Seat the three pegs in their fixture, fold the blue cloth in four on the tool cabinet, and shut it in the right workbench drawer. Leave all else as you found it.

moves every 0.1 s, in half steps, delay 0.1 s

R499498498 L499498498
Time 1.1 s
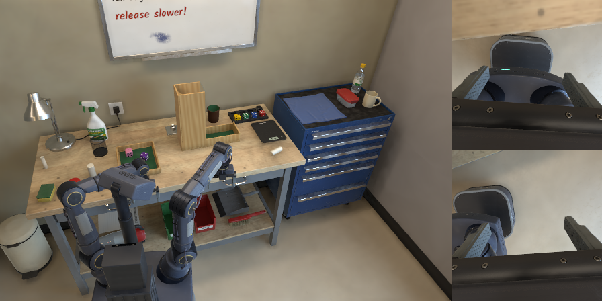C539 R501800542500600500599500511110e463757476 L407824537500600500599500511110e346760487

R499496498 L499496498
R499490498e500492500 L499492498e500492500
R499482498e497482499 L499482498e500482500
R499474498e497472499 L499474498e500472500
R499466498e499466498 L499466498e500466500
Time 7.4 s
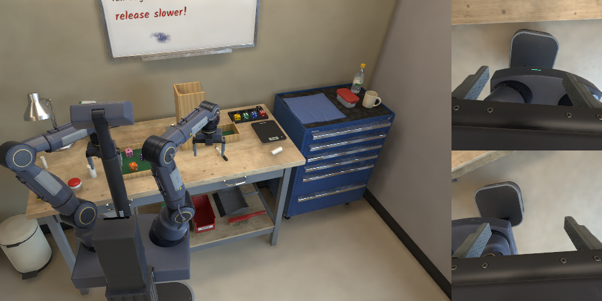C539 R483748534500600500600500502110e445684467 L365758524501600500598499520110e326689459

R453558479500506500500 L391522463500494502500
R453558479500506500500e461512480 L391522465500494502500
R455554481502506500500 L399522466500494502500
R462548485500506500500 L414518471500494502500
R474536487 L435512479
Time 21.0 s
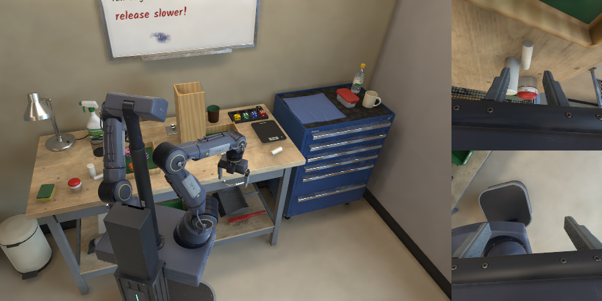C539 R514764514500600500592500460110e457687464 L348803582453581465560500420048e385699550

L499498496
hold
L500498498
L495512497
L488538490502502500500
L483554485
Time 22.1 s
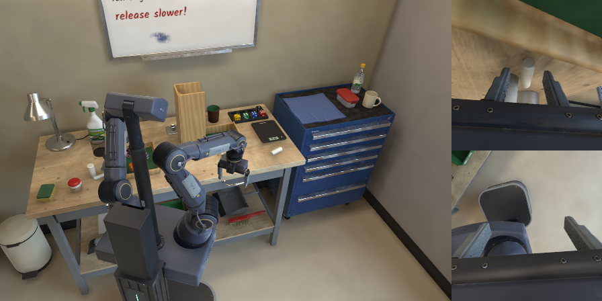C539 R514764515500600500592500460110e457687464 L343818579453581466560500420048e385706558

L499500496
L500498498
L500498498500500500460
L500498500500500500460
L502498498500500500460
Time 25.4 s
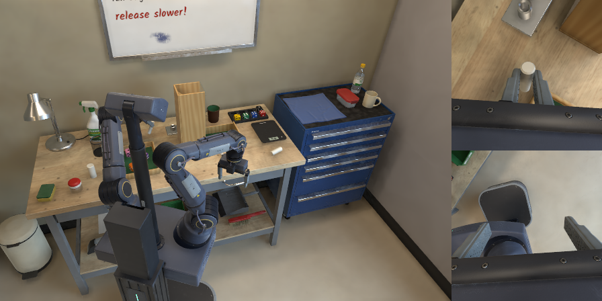C539 R514764514500600500592500460110e457688464 L400789663539583539569502427018e375718567

L568488603532496466500
L560500593529496468500
L546516575524496475500
L526528542514496485500
L510532512
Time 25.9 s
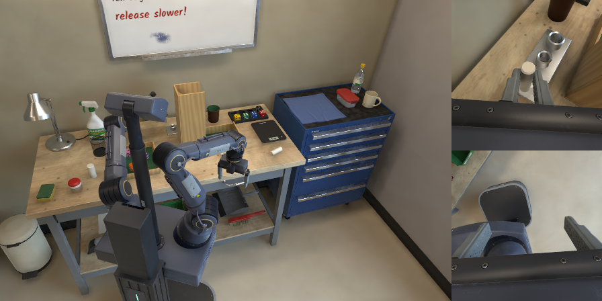C539 R514764515500600500592500460110e457688464 L415790687557559557571500429018e375737578

L500522498
hold
L502500498
hold
L504500497502500500500
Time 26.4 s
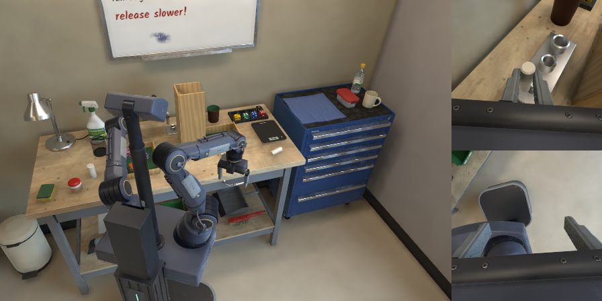C539 R514764515500600500592500460110e457688464 L416794688557558558571500430018e375739578

L513502495504500497500
L525506493503500495500
L531510492505500495500
L531508492506500497500
L519504494504500497500
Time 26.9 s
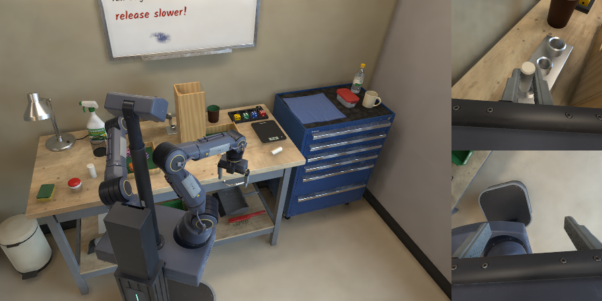C539 R514764515500600500592500460110e457688464 L421796687559555560571500430018e374739578

hold
hold
hold
L499500496
L499506496
L498508498500500502500
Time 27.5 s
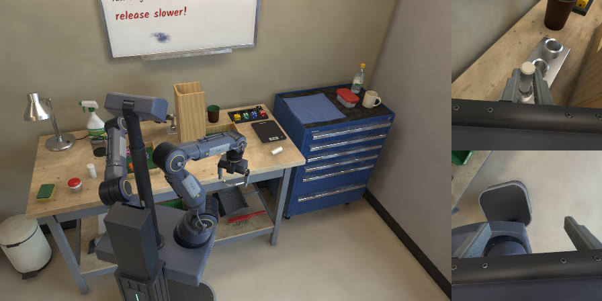C539 R514764515500600500592500460110e457688464 L422797686559554560571500430018e374739578

L498510498498500502500
L500510498
L502510498
L499512496
L499508496
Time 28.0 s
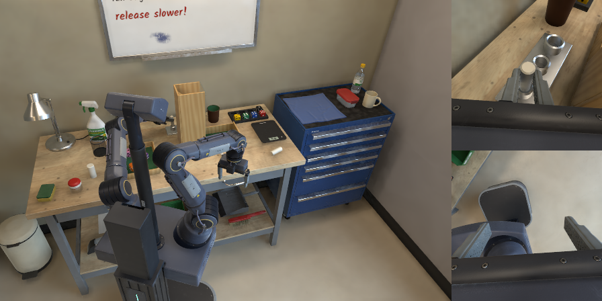C539 R514764515500600500592500460110e457688464 L422800687559555560571500430018e374741579

L499510496
L499510496
L500514498
L500518498
L500498498500500500500
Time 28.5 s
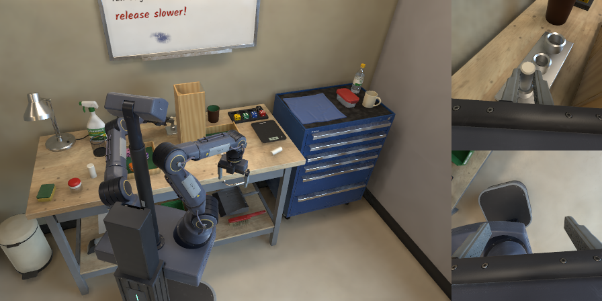C539 R514764514500600500592500460110e457687464 L422802687559554560571500430018e374743579

L497492496
hold
hold
hold
hold
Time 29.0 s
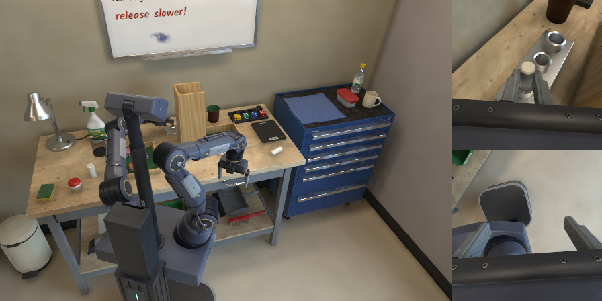C539 R514764515500600500592500460110e457688464 L422802686559554560571500430018e374742579

L500494498500500502500
L500496498497500505500
L500498500495500505500
L500504500495500505500
L502506498
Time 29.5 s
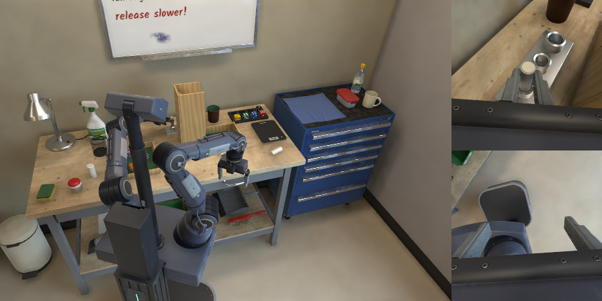C539 R514764514500600500592500460110e457688464 L422801687558557559571500430018e376742579

L500510498
L500510498
L500510498
L500510498
L500508498
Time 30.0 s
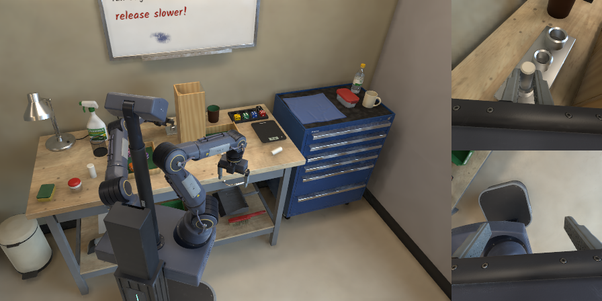C539 R514764514500600500592500460110e457688464 L422804687557558558571500430018e376743580

L500508498
hold
hold
L500498498500500500500
hold
hold
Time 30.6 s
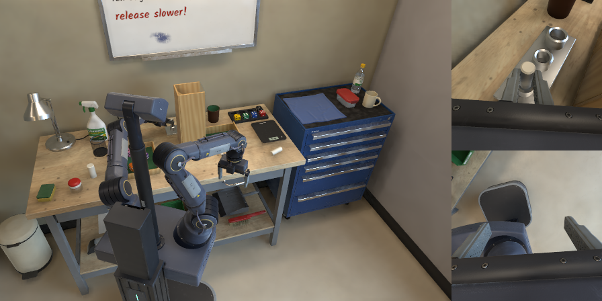C539 R514764515500600500592500460110e457688464 L422804687558557558571500430018e376743580

hold
hold
hold
hold
hold
L500498498500500500526
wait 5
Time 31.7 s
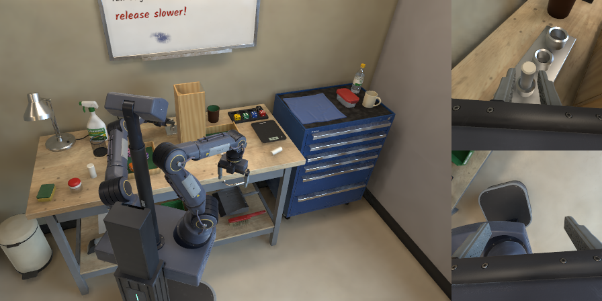C539 R514764515500600500592500460110e457688464 L422804687558557558571500430044e376743580

hold
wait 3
L502496498500500502500
hold
hold
L502498498
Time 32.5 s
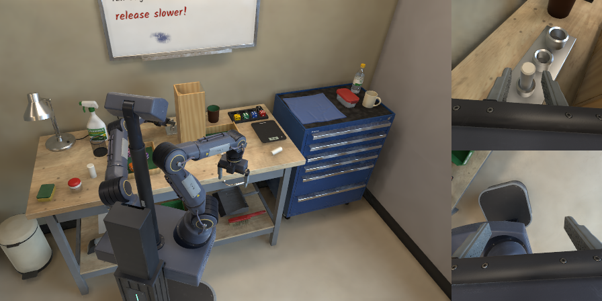C539 R514764515500600500592500460110e457688464 L422804687557558558571500430044e376743580

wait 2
L497488492
L489476486
L480452477498498500500
L471434467496496501500
L458434449491486496500
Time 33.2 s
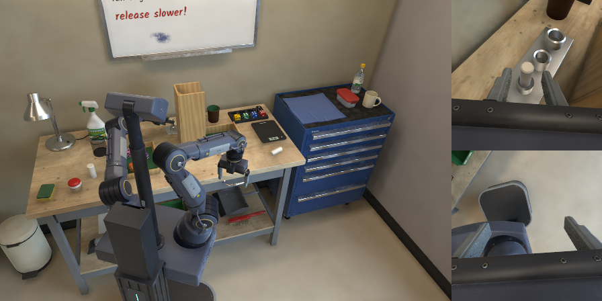C539 R514764515500600500592500460110e457688464 L419797684556558558572500431044e373733576

L440450430482474491500
L427466416475464488500
L424478410473460487500
L421482405471458485500
L419482405469456485500
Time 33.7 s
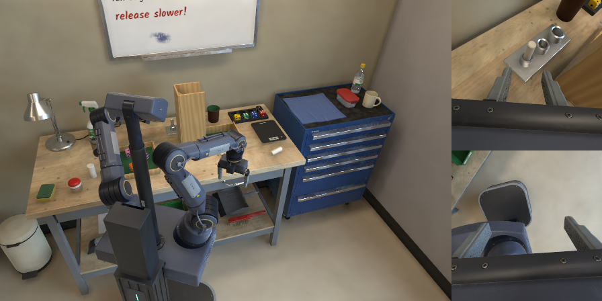C539 R514764514500600500592500460110e457688464 L402787664545565562587481455044e365709557

L422482407469458487500
L421482405469456485500
L423482404471456485500
L423484404471458487500
L421486401470456489500
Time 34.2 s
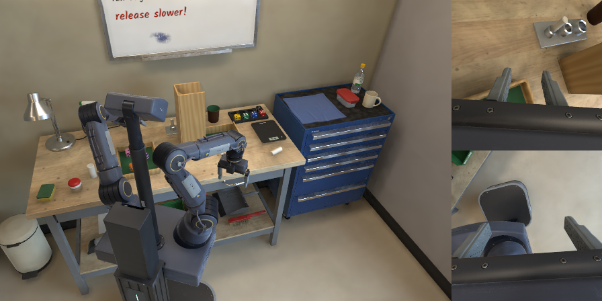C539 R514764515500600500592500460110e457688464 L381782639531575558593463499044e365694537

L421490403472456491503
L421496401473454495500
L420504399476454500506
L420512399477454508500
L423522400480454514505
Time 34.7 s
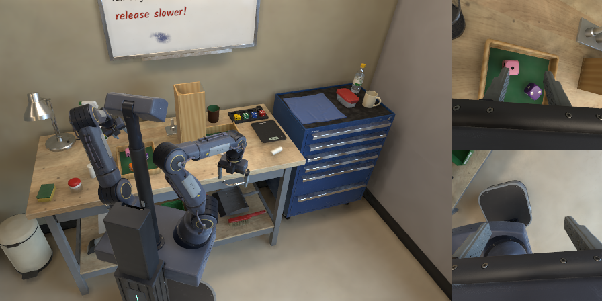C539 R514764515500600500592500460110e457687464 L360781613513587548582463545050e364688518

L423532402483454519500
L425540404485454527506
L425544404485456531500
L428546408486456535503
L438540418488462533500
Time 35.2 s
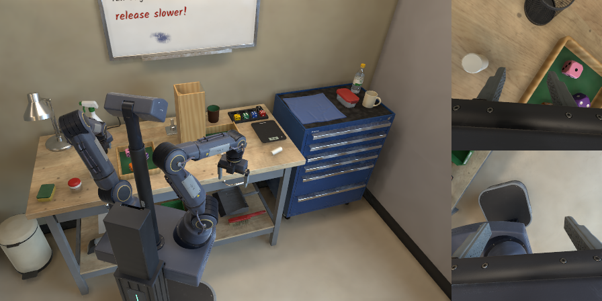C539 R514764514500600500592500460110e457687464 L339793585472591531558490581064e361687509

L452530436491472526500
L468516459495482515500
L487506482497492507500
hold
hold
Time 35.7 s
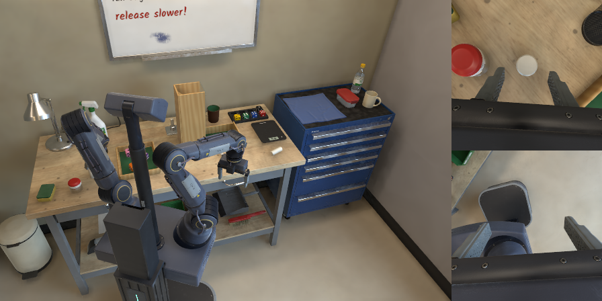C539 R514764514500600500592500460110e457687464 L332797576458588522546500589064e363687512

hold
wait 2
L502500500
hold
hold
L489520504e528500542
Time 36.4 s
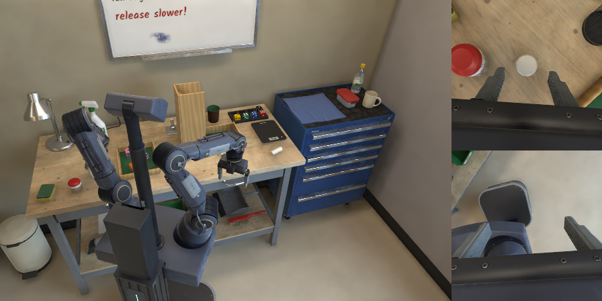C539 R514764514500600500592500460110e457687464 L332798576457588522546500589064e363687512

L479542510e547504579
L476548515500498502500e547512587
L480540512e530518572
L483534507e521518559
L487526505e515516546
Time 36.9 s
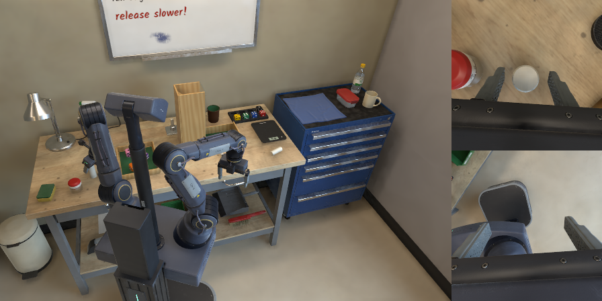C539 R514764515500600500592500460110e457688464 L326809579457588521545501589064e372690532

L492514501e509510525
Le503502508
L502498498
L502498498500502500460
L502498498500502500460
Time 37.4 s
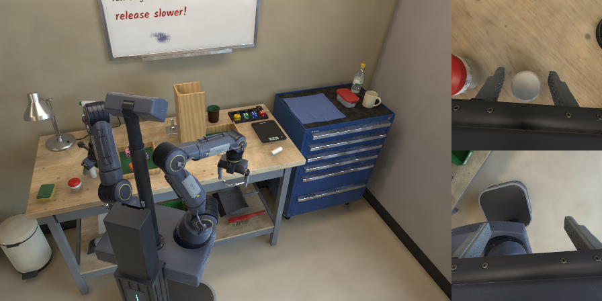C539 R514764514500600500592500460110e457688464 L325811580457588522546501589064e374691535

L502498498500500500460
L502498498500498500460
L500498500500500500460
L500498500500500500465
hold
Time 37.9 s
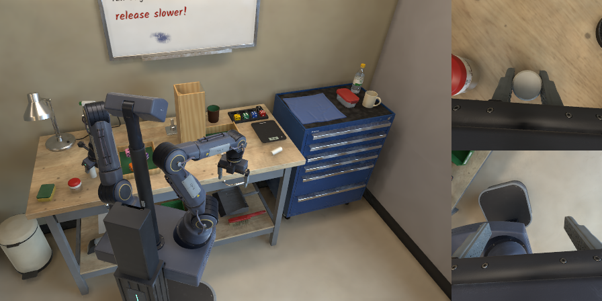C539 R514764514500600500592500460110e457688464 L325811580457588522546501589035e373691535

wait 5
L499498496
hold
hold
hold
L507482495
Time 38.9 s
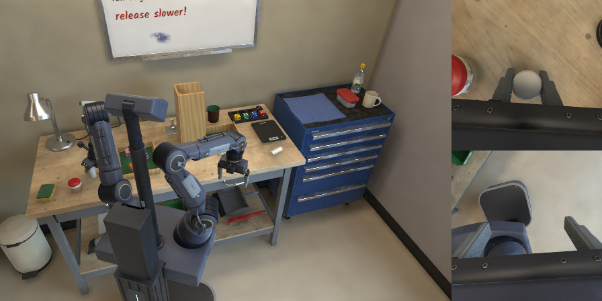C539 R514764514500600500592500460110e457688464 L325811580457588521546501589035e373691535

L513464492
L522446488500502498500
L534438484497504494500
L550438474491508485500
L566444470485512476500
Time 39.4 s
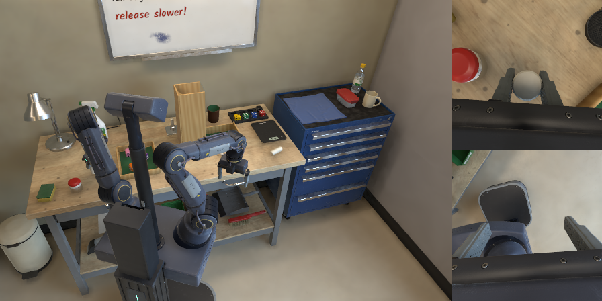C539 R514764514500600500592500460110e457687464 L332798576462590520549501587035e362687512

L579450465480516471500
L585454464478518468500
L573462468480516471500
L556470475483512477500
L532482488492506487500
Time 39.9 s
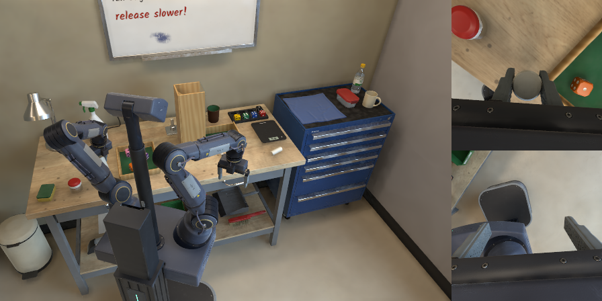C539 R514764514500600500592500460110e457688464 L351787568487599508560501580035e352690495

L513492495497502494500
hold
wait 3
L500500500
hold
L500500500
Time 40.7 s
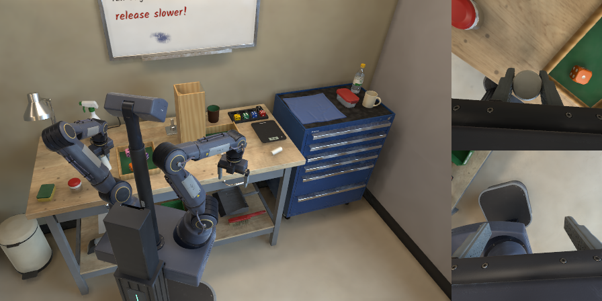C539 R514764514500600500592500460110e457688464 L352786568490599507561501579035e352690495

hold
hold
hold
B502499497
B506494488
B513488475
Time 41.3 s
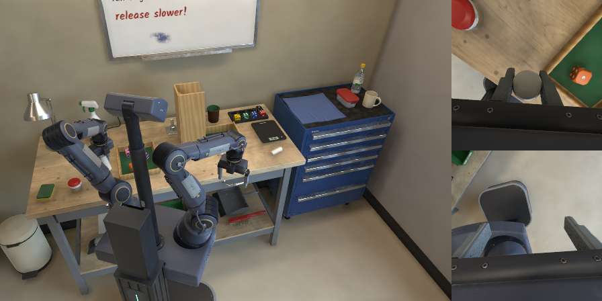C539 R514764514500600500591500459110e458688464 L353786569490599507561501579035e353690497

B520482462
B527476450
B532471440
B536467431
B538464426
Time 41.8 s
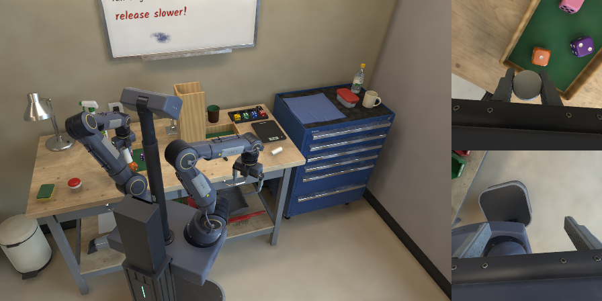C539 R536764508500600500583500444110e473687469 L386786590491599509574501567035e376690522

B539462423
B539462423
B539463423
B536465428
B533469436
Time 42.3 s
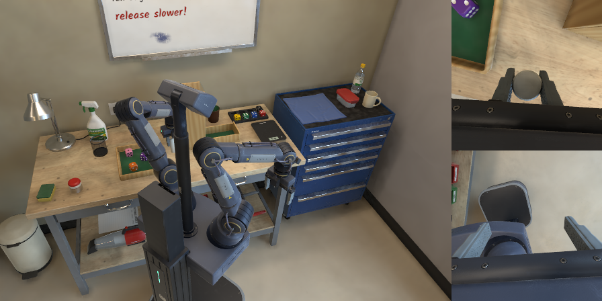C539 R567764491500600500564500424110e495688471 L446786611494599511590501544035e417690548

B529474445
B523479457
B516485470
B509492482
B505498492
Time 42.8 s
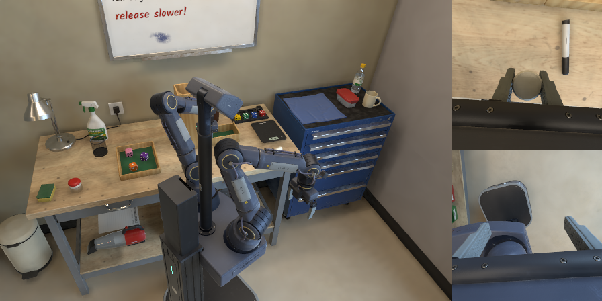C539 R584764477500600500551500414110e507688469 L484786615495599512596501528035e440690557

B510501492
B522502485
B534503477
B545504469
B553505463
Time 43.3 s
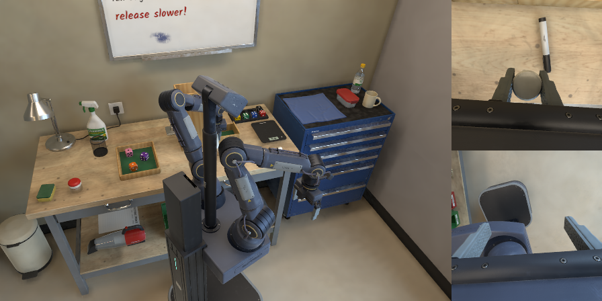C539 R590764479500600500546500411110e516687478 L498786623497599512597501523035e455690569

L501498498 B561505457
B565504454
B566504453
B565504454
B561504457
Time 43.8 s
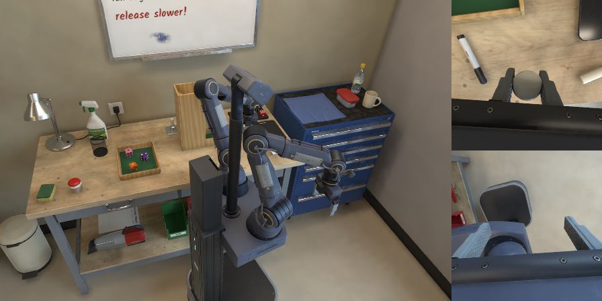C539 R612764486500600500531500405110e539688496 L545786642498599512600501507035e495690596

B556504461
B547504467
B538503473
B526502481
B513502490
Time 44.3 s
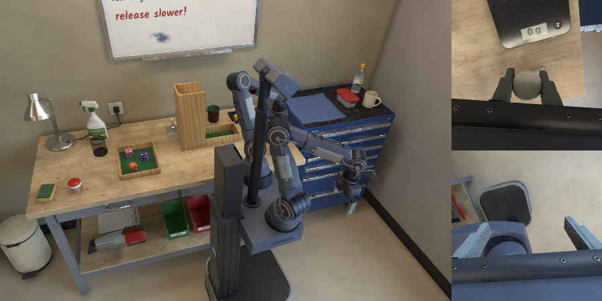C539 R630764487500600500519500402110e556688506 L583787651500599512600501495035e523690611

hold
hold
hold
hold
hold
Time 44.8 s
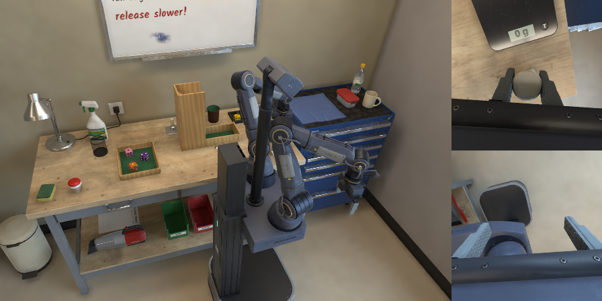C539 R631764487500600500518500402110e557688506 L585786651500599512600501494035e525690611

hold
hold
L475496513502488505500
L447496532506476511500
L418494549509464519500
